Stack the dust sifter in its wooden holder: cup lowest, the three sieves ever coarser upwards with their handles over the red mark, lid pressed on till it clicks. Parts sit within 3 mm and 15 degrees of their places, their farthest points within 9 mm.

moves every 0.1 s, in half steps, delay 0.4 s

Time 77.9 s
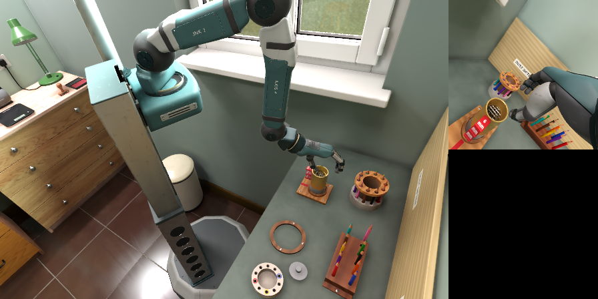C543 R561670389533594491587466464052t515514625i521581626m504581625e518543398

R454510407508528501500t500509499i500495499m500498499
R457514411514528508500t500502500i500498500m500499500
R460520414519526515500t500499500i500501500
R462528419522524519500i500502500
R464534425522522519500
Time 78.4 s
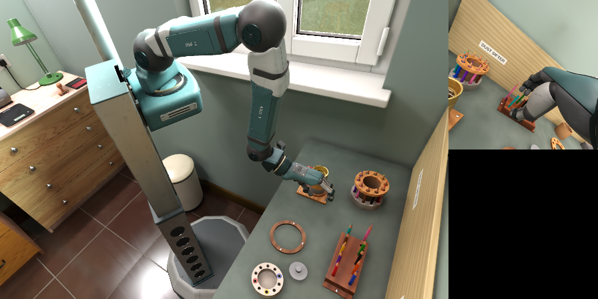C543 R549671364538591484571460443043t515518625i521575626m504576625e511547381

R463540426520520518500
R463548426521520516500
R462554428519520515500
R465550436515518511500
R471542448510514507500
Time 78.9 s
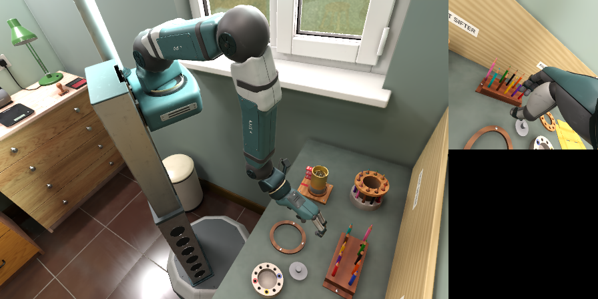C543 R539679344522597494560482422042t515518624i521575625m504575625e501546370

R478532462507510503500
R484522473504508502500
R489510484
hold
R498500499
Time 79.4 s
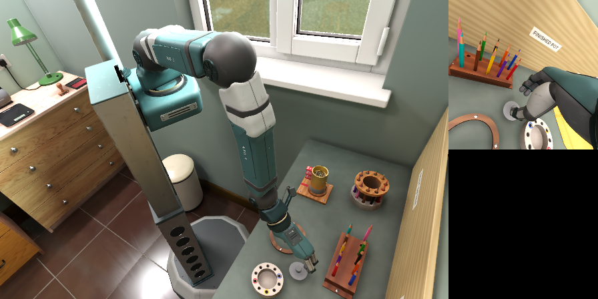C543 R531692328513599506548499412042t515518624i521575625m504575625e495555362

hold
R500504500t500506500i500496500m500495500
R504518502
R506534505500498500500i500496500m500495500
R506542505t500505500i500496500m500495500
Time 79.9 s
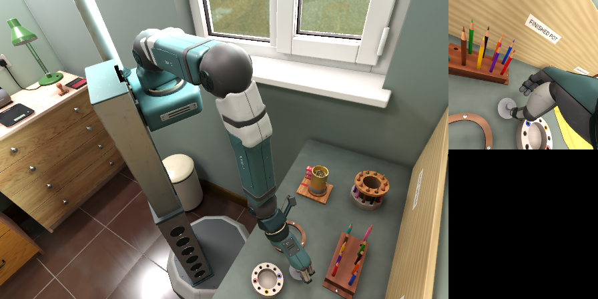C543 R529694326512599507546500411042t515518624i521575625m504575625e494556361

R505542504t500504500i500496500m500495500
R502534501t500504500i500496500m500495500
R500524500t500504500i500496500m500495500
R500512500t500505500i500496500m500495500
Ri500496500m500495500
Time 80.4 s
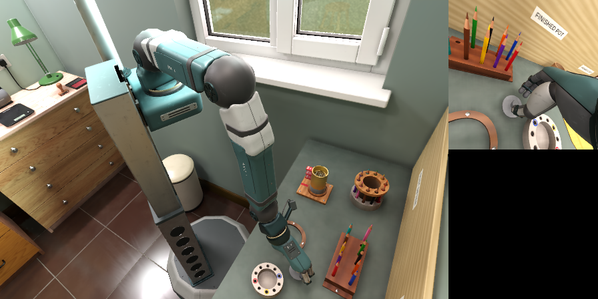C543 R530701326512599507547500412029t515525624i521570625m504569625e495562361

Rt500504500i500496500m500495500
R499500502t500505500i500496500m500495500
Rt500505500i500496500m500495500
Rt499500500i500496500m500499500
Ri500496500
